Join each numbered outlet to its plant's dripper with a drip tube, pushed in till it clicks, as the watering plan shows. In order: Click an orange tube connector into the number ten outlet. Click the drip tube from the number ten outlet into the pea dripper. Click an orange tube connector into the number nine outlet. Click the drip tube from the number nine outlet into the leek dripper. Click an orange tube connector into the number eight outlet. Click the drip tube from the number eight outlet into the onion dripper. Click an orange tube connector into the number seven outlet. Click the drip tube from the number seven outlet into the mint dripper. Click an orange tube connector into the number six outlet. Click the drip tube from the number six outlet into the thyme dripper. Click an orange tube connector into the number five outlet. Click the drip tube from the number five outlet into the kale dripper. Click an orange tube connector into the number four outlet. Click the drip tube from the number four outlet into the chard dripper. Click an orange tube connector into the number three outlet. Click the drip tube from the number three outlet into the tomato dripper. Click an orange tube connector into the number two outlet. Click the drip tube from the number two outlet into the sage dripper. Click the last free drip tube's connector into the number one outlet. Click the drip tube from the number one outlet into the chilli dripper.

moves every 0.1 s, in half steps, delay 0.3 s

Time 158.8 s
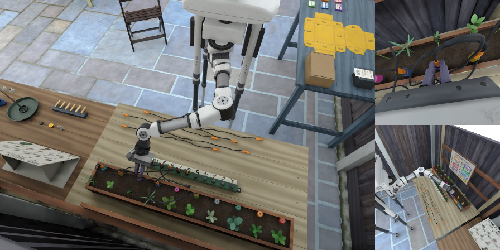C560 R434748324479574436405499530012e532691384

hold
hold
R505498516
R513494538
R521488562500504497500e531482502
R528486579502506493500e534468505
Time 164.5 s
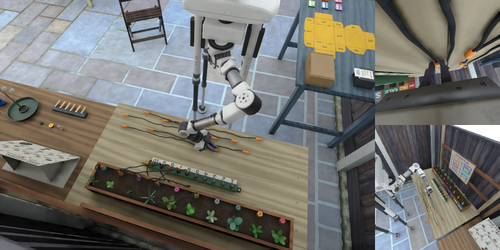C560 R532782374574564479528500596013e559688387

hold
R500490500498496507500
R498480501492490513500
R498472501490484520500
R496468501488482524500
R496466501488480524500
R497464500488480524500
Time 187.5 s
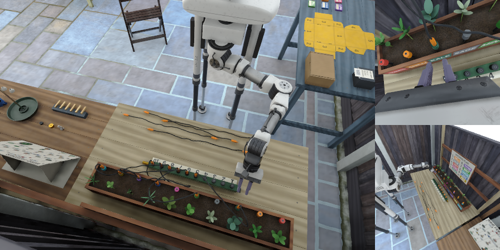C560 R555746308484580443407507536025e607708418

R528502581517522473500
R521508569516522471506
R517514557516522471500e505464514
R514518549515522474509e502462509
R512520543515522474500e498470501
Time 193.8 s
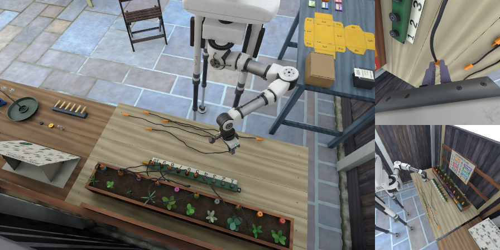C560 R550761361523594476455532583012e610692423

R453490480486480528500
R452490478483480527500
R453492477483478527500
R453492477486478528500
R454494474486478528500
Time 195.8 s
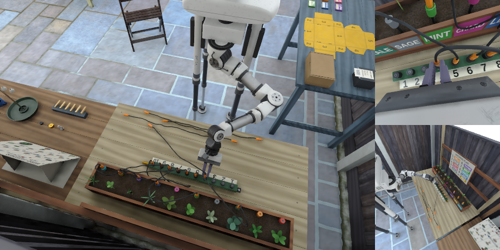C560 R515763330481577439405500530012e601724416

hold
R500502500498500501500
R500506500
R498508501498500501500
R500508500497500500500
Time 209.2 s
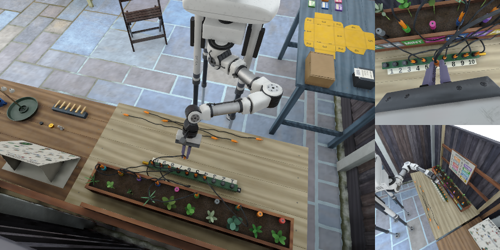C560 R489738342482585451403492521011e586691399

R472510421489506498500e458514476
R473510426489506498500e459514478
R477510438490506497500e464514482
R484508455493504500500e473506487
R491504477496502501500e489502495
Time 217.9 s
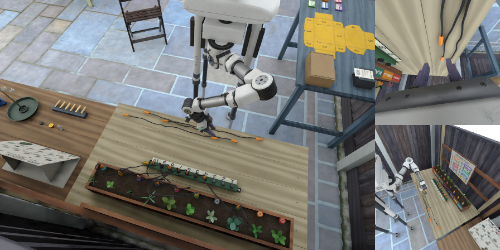C560 R530763392560577479512517598041e572673396

R502528499509514481500
R500518500505508489500
R500508500502504496500
hold
hold
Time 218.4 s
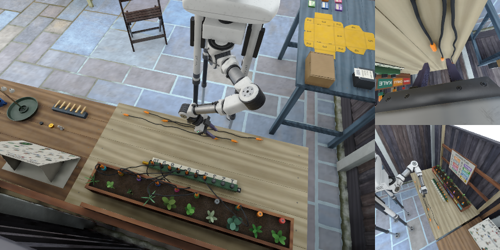C560 R532772393572565475531502595041e561681389

R496520498501496502481
R495540496501494502500
R496544498
R497534500500498500500e485522493
R500518500
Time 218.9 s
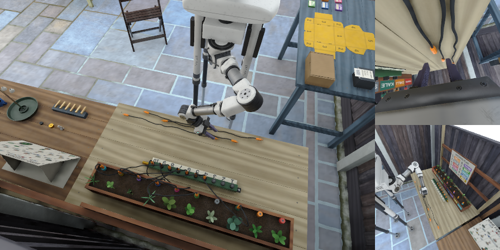C560 R532774393573564476532500595041e559684388

R500506500
R500504500500500500478
hold
R500504497
hold
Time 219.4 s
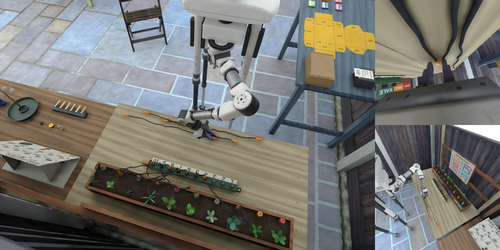C560 R531781392573564477529500596022e557689387

hold
hold
R499492496496496508500
R498478497492490516500
R498464501490486520500
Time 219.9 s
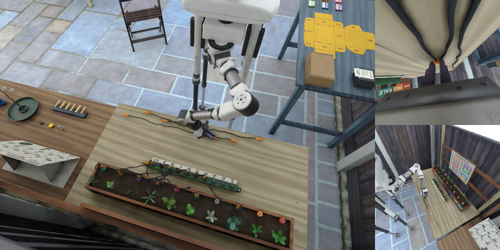C560 R531781393574564478529499596012e557689387

R498456501489482523500
R499454498486480525500
R498456497487478527500
R498464487487478527500
R498472477487478527500
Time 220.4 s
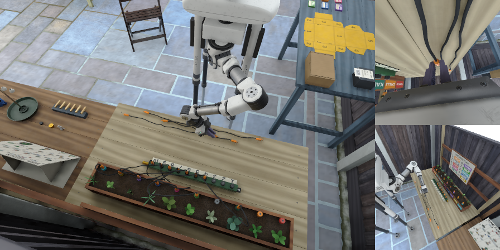C560 R531773392565574480517512598012e566683390

R499480468487478527500e550480535
R502486462486478528500
R501488457485478526500
R501490457486478528500
R501490457486478528500
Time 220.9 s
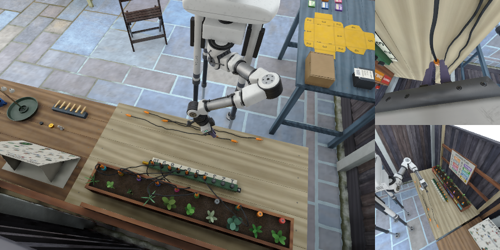C560 R530765387548586482492525597012e581675400

R501488457486478528500
R499488458486478528500
R501490457486478528500
R501490454486478528500e535516531
R500490456484478529500
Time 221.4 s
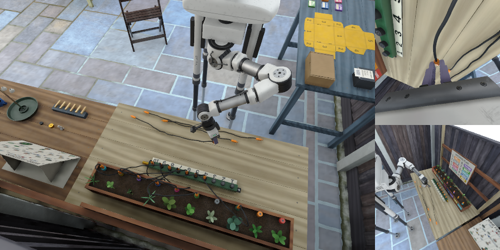C560 R530762375529593478464532588012e594677409

R500490456483478527500
R501490454486478528500
R501490454486478528500
R501492454486478528500
R501492454486478528500e520532520
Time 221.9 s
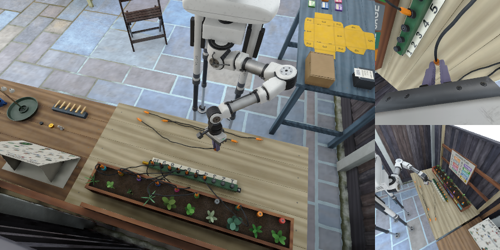C560 R531759363510594469439531573012e604682417

R501492454486478528500e521530522
R502492452486478528500
R498496450486480528500
R494504445485480526500
R489512441486480525500
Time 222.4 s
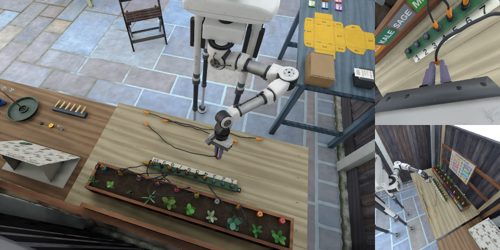C560 R531757351493590457419520555012e610691423

R483520436488480524500e487552482
R482526434488482521500e481552477
R483526443490486517500e484546482
R485522459492490513500
R492510479
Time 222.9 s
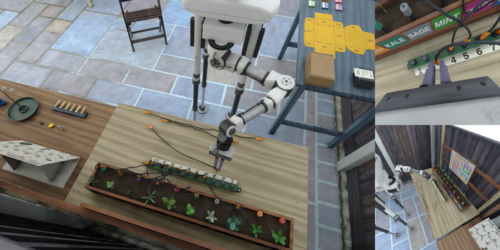C560 R529760335482581444407505536012e611705423

hold
R500500500
hold
hold
hold
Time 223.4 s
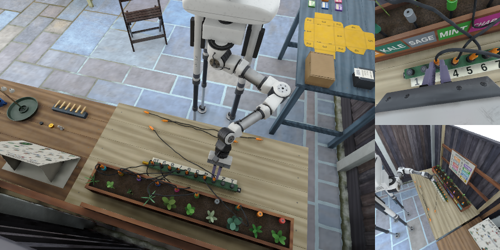C560 R526763327480577439405500531012e608713420

hold
R500502500
R501504502498500501500
R501506502
R501508502
R501508502
R500510500
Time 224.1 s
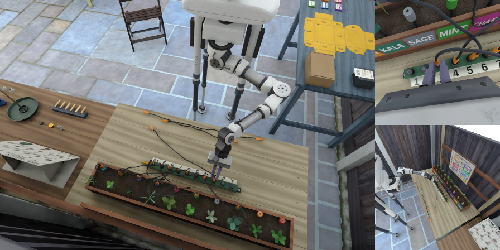C560 R526764327480576439405500531012e608713420

R498510501
R498512501
R500512500502500499500
R500514500
R501516502504500499500
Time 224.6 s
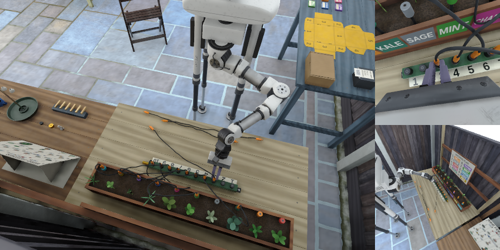C560 R526767328480576438405500531012e608715421

R501520502
R501524502
R501526502506500498500
R501530502
R501534502
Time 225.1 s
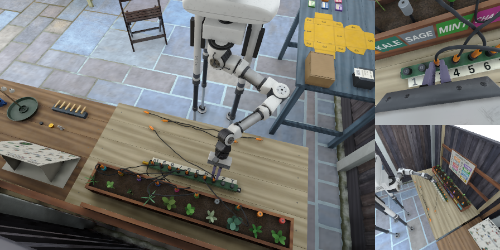C560 R526768328480576438405499531012e608716421

R501538502
R501542502510498497500
R501546502512498496500
R501542502
R501546502512500496500e492498489
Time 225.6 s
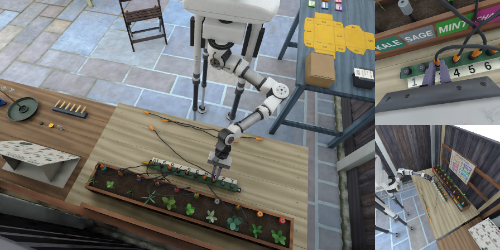C560 R527769328479575438405499531012e608718421

R500504497502500499500e500500500
R500502497e501504502
Re499502498
R500502497500500500500
hold
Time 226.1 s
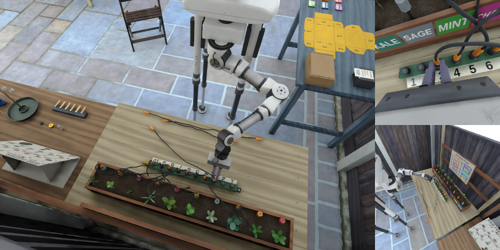C560 R526770328480576438405500531012e608718421

hold
R500498497
R500494497
hold
hold
R500500500
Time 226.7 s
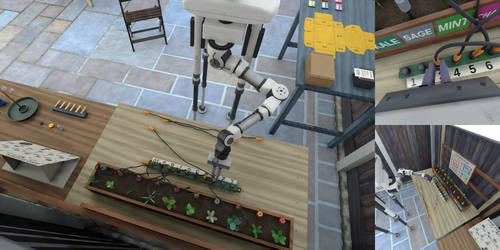C560 R526770328480576438405500531012e607718421

hold
R500500500500500500500
hold
R500500500500500500514
hold
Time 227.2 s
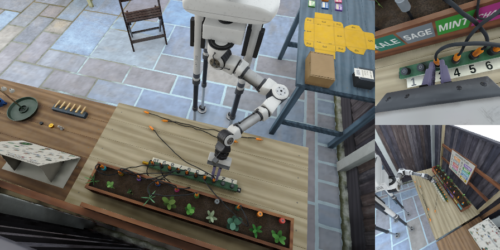C560 R526770328480576439405500531012e607718421

hold
hold
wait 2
R503498508
R510494527
R518488551501498502500
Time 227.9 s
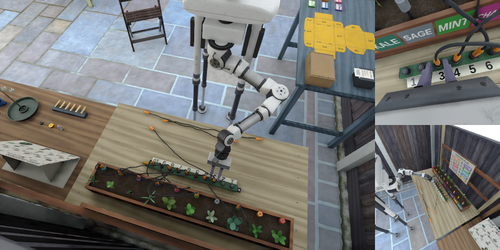C560 R526770328480576438405500531026e607718421

R526482575510496503500e534486550
R518476586519496506500e534470547
R492478583527498510500e519466523
R464482573534498512504
R443486561538500512500
